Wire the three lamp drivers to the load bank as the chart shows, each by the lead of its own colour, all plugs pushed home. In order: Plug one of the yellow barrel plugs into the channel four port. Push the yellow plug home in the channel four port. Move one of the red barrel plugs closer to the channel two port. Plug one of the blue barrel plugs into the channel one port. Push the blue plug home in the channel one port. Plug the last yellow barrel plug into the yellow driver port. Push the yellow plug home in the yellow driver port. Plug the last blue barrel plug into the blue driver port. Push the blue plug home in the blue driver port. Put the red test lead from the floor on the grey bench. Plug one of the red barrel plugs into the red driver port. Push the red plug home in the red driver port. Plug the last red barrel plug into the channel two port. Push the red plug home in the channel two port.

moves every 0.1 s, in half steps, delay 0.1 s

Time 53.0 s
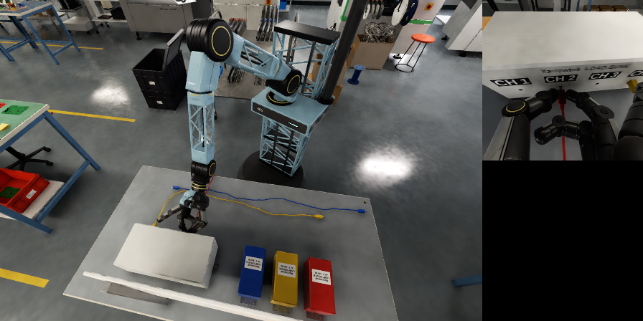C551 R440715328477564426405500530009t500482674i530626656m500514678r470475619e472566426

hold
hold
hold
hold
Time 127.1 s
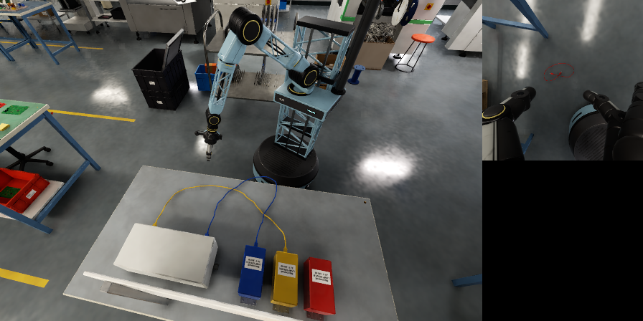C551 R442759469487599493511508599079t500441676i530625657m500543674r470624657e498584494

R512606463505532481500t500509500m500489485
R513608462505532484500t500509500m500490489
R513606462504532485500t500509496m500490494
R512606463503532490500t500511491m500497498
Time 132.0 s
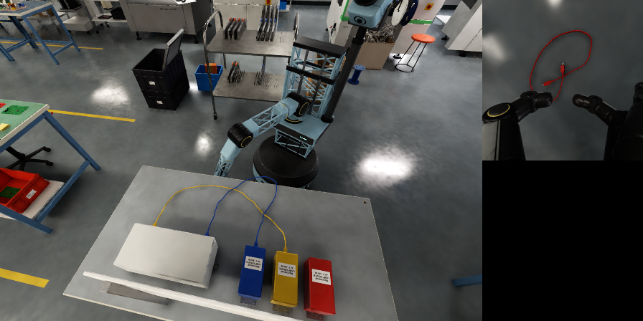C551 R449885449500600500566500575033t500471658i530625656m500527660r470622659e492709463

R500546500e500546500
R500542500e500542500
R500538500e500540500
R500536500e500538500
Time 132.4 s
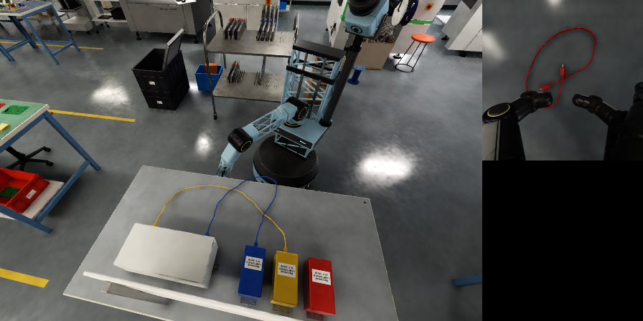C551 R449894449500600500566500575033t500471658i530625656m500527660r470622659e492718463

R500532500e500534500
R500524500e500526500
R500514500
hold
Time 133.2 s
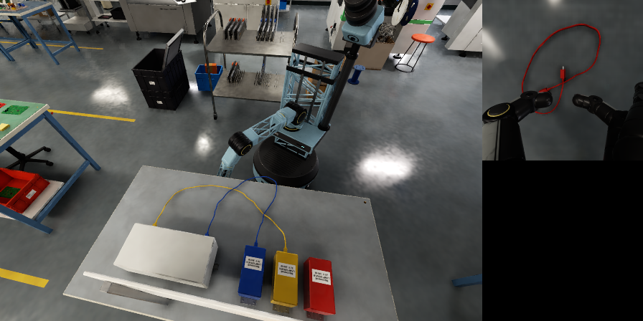C551 R449902450500600500566500575030t500472658i530625657m500525660r470621660e492726463

R495570503500496500500t500502499i500499501m500497499r500503497
R497580507500496500500t500505498i500495504m500492497r500499500
R496578505t500499500i500499500m500500501r500504496
R496562502499498502500t500499501i500505496r500503497
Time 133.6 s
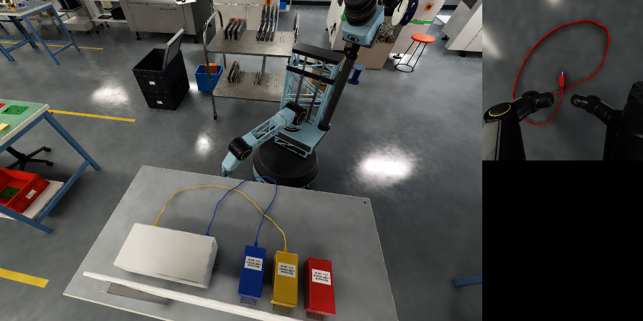C551 R448916450500600500564499577022t500475657i530618663m500520658r470618663e492741464

R499546502i500507494r500507494
R497524500499498502500i500503497
R500514500i500503497r500505496
Rr500503497
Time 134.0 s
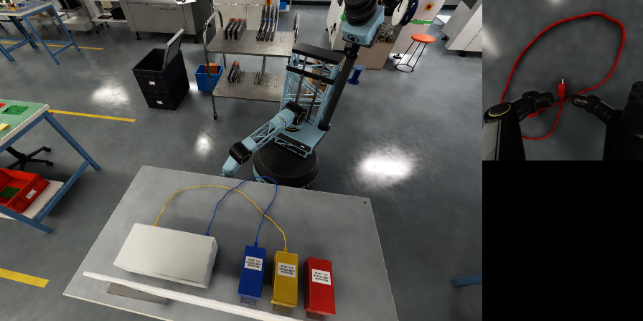C551 R448923450500600500563500578028t500473658i530623659m500524660r470623658e492747465

R502504501
hold
hold
hold
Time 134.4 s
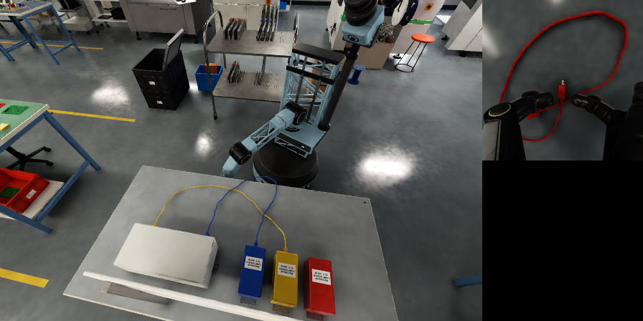C551 R448923451500600500563500578028t500473658i530625657m500524660r470625657e492748465

hold
R500504500
R500508500
R500512500
R498512499
R498512499
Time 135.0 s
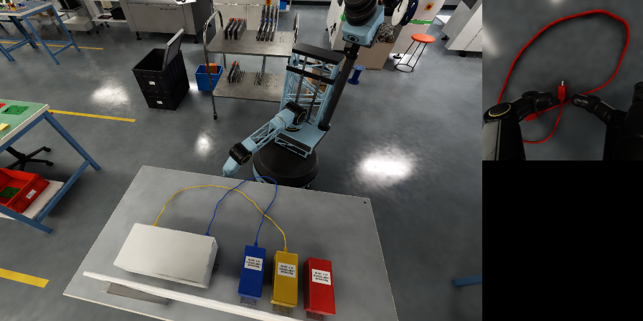C551 R448925451500600500563500578028t500473658i530625657m500524660r470625657e492750465

R500512500
R502512501
R502512501
R500510500
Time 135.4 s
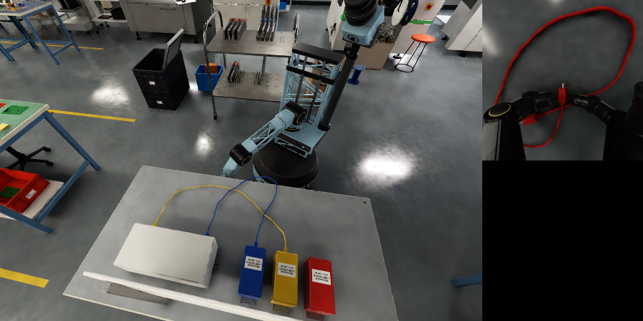C551 R448927451500600500563500578028t500473658i530625657m500524660r470625657e492753466

R500508500
R498506499
R500506500
R500508500
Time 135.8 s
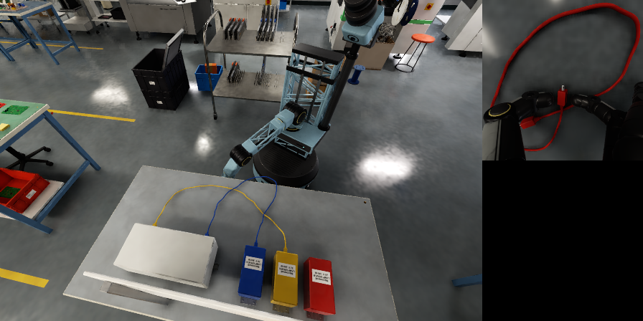C551 R448929451500600500563500578028t500473658i530625657m500524660r470625657e493754466

R502508501
R500500500
hold
hold
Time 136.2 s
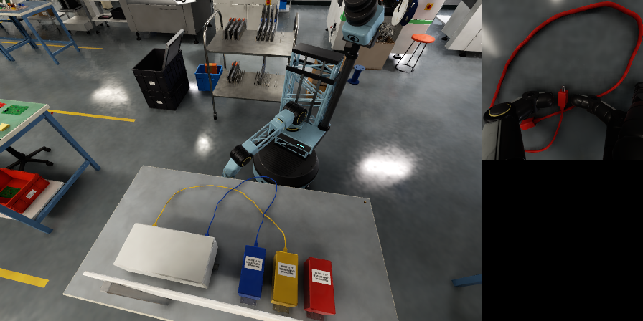C551 R448929450500600500563500578028t500473658i530625657m500525660r470625657e493754466

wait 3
Rt500502500m500498500
Rt500505500m500495500
hold
Rt500504500m500495500
R500502500t500503500m500495500
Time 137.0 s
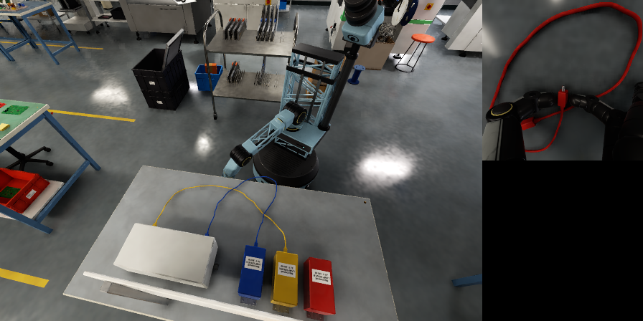C551 R448929451500600500563500578019t500477658i530625657m500520660r470625657e493754466

Rt500503500m500495500
Rt500503500m500495500
Rt500504500m500495500
Rt500500499i500499501m500498499r500499501
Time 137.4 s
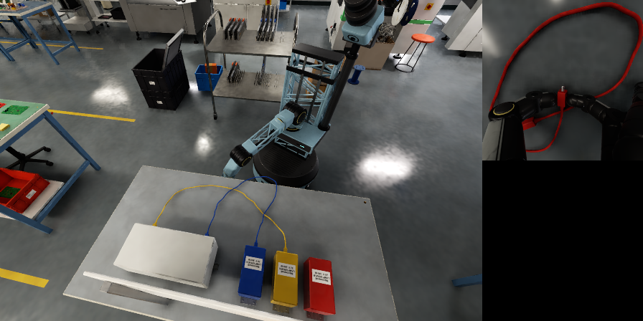C551 R448929451500600500563500578013t500479658i530625657m500516660r470625657e493754466

Rt500501498i500495505m500496497r500495505
Rt500502498i500493506m500495497r500493506
Rt500503499i500493506m500494498r500493506
Ri500492506r500492506
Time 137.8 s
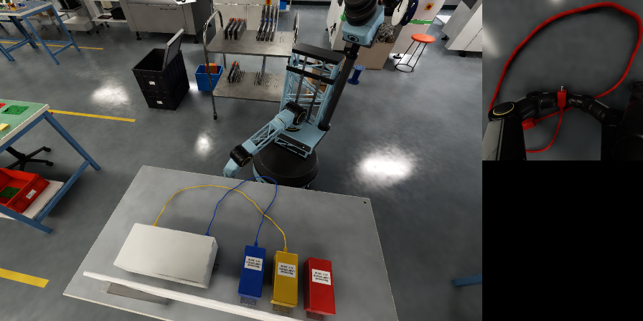C551 R448930451500600500563500578011t500480657i530621660m500514659r470621660e493755466

Ri500492506r500492506
Rt500503500i500492506m500495498r500492506
Rt500504499i500492506r500492506
Rm500494497
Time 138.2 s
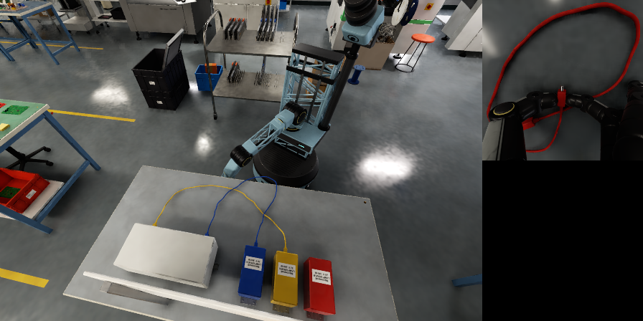C551 R448929451501600501563499578010t500481657i530617663m500514660r470617663e493755465

R498504499
Ri500492506r500492506
hold
R498500499
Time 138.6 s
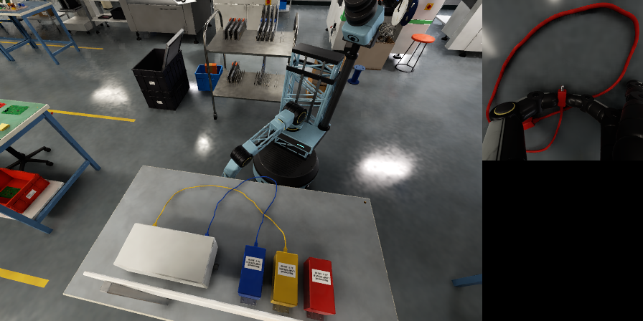C551 R448929451501600502563498578010t500481657i530616664m500514660r470616664e494755465

R498492499493500505500
R497486497
R498482499
R500480497t500503499i500495503r500495503
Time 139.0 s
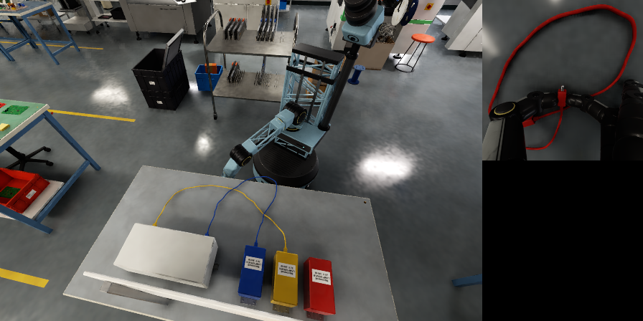C551 R448927451500600500563501578010t500481657i530610669m500514660r470610669e492751466

R500476500
R497472500i500497502r500496502
R499464502i500495503r500495503
R500458500r500495503
